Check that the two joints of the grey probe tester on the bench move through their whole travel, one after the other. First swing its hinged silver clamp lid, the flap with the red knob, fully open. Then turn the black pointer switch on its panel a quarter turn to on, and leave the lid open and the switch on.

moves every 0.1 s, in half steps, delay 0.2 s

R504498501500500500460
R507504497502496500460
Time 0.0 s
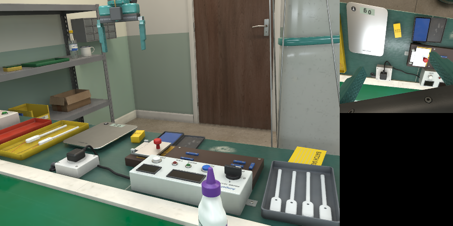C517 R464521481500600500599500487110e511464507

R510512490502490502460
R517526477505482503460
R526538465507474504460e507540477
R532546454509466504473e515546468
R531548451509464506500
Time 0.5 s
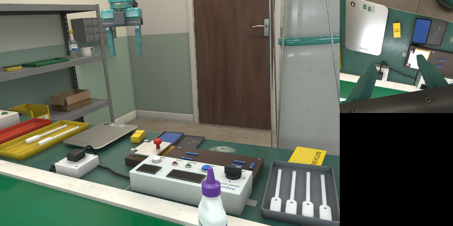C517 R467527476498600504600502499047e513469505

R533552452509464506500
R533552452509464504500
R531552449509464504500
R529550449509464506500
R530552453509464506500
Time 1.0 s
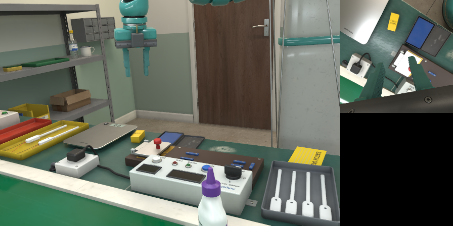C517 R475541463491599511594505533041e519480494

R529556457509464506500
R527558459509464506500
R525560458509464506500
R525562460509464506500
R520564465509464506500
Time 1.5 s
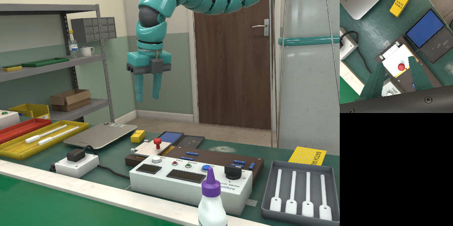C517 R481557451483597515578504562041e528490483

R516568475511464506500
R511570478509464508500
R509566488507468506500
R503554495505474505500
R502544498503482505500
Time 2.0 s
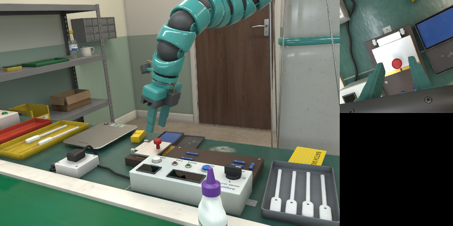C517 R485576444473595517554501584041e537500474

R502536498502490502500
R500522502
R502506500
R502498500
hold
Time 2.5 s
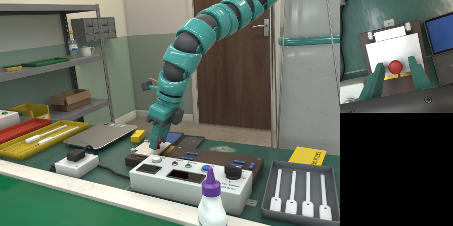C517 R485584443470594516547500588041e540503471

hold
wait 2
R502496502
R502494502
hold
hold
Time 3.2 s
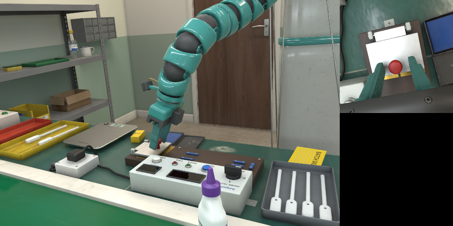C517 R485584444470594516547500588041e540503471

hold
R502498500
R500500498500500500460
hold
R502498500
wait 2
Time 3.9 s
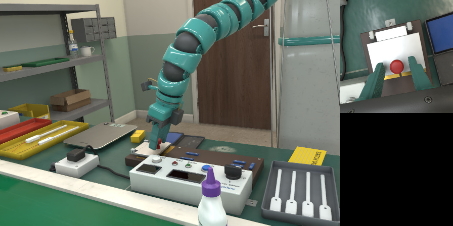C517 R485584443470594516547500588033e541503470

hold
hold
hold
R500492502498500500500
R497486504496500497500
R491474506495500495500
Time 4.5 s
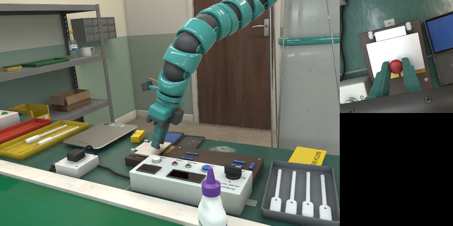C517 R485584443471594516547499588021e540503470

R483466511495500495500
R476462515495500495500
R472466517495500493500
R467472520495502493500
R465478521495502493500
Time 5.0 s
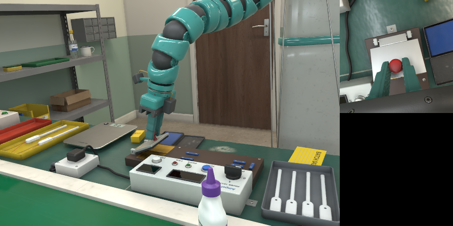C517 R481577446478597512547500588021e534498475

R461484522495500493500e470472488
R458490524493500492500e467468481
R458498524493500492500e464468476
R461504522495500493500e458470475
R470508518497500493500
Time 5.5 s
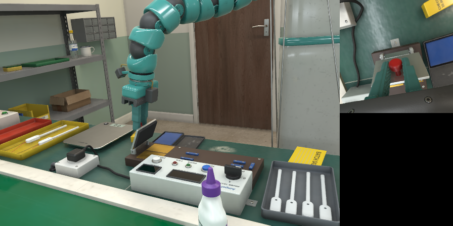C517 R470573451488599506547500588021e525490471

R479510514497500495500
R486508509498500498500
R491504506
hold
hold
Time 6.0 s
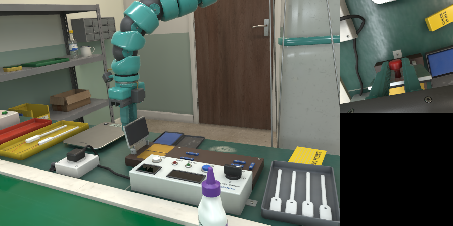C517 R465575454493600504547500588021e516485468

R498502502500500502514
hold
hold
hold
R497502504
hold
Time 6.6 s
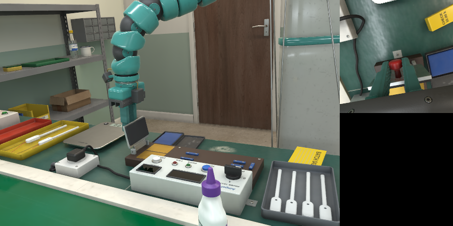C517 R464576454493600504547500588035e515485468

hold
R504496501
hold
hold
hold
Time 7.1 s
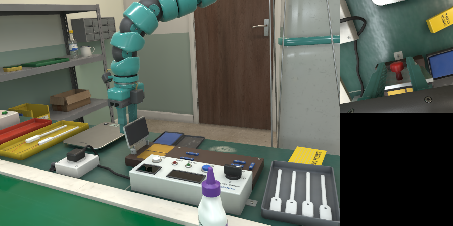C517 R464576454493600504547500588035e516485468

hold
R505498503
R507498504
hold
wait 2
R502478502
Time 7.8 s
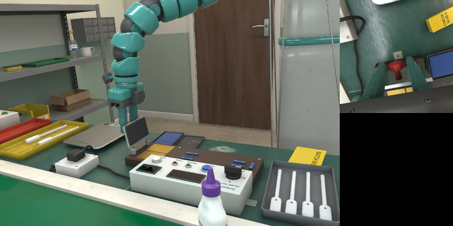C517 R464576454493600504547500588035e516486469

R504458501e506484501
R514436493
R525426479
R546448456500500498500
R570482437499502496496
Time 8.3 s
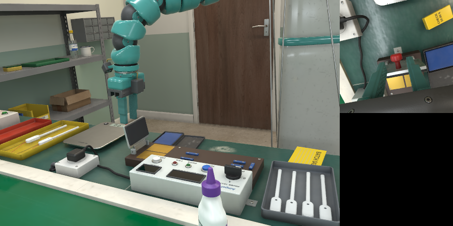C517 R466564452492600503547501588035e521482471

R581502423e544508464
R581510425499500496500e539516471
R579510425e531524480
R581512427497500495500
R581510425
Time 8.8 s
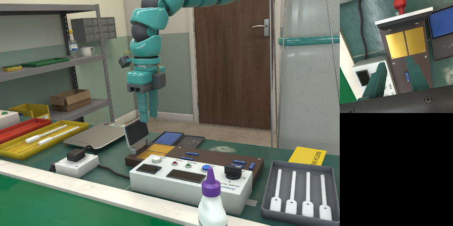C517 R486564433495600503547500588035e531485465

R581510423499500496500
R579508423499500496500
R579508425
R581510425496500497500
R579512427496500497500e551496433
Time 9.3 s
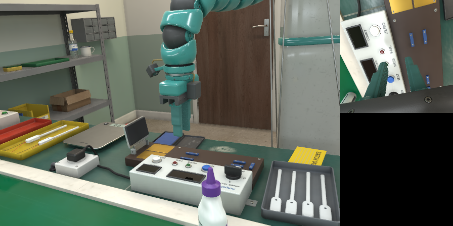C517 R507567413498600502547499588031e542488454

R576518428498500498500
R576526430
R558534447
R538542465498500500500
R519540486
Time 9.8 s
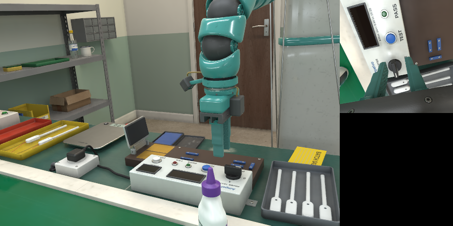C517 R525574394500600500548500588031e555486436

R507530495
R501518504
hold
R502496500
R504496503
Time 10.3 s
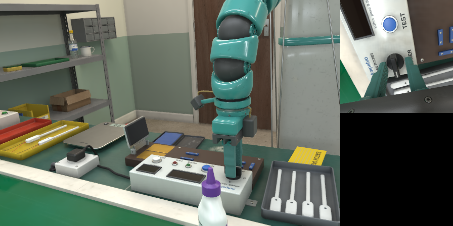C517 R528581392501600500548500588031e556487431

hold
hold
R502496502500500500469
hold
hold
hold
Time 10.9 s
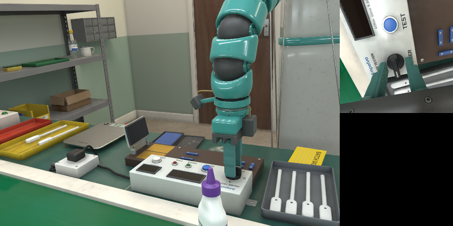C517 R528581392501600500548500588031e556487431

R504498503
hold
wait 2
R505498503500512500500
R505498503500530500500
R505498503502558500500
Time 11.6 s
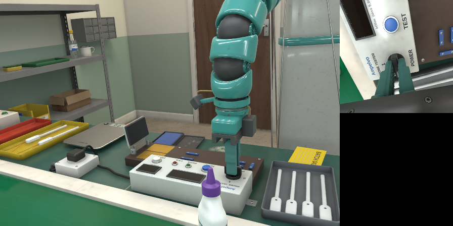C517 R527581392500600500550500586009e556486430

R505498503502582500500
R503498505502598500500
R505498505502606498500
R505498503502610498500
R505498503502608498500
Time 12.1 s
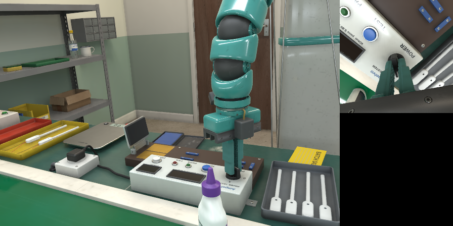C517 R527581392500600499595500530009e554479425

R505498503502596498500
R505498503502580498500
R505498503500556498500
R505498503500534498500
R505498503500516498500
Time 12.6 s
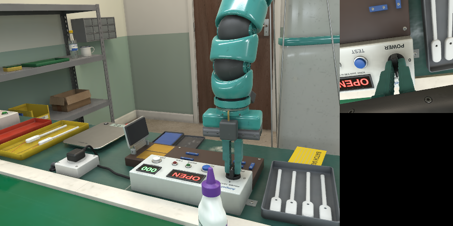C517 R527581392500600500589500454009e554478424

hold
hold
R505498503500510498522
hold
hold
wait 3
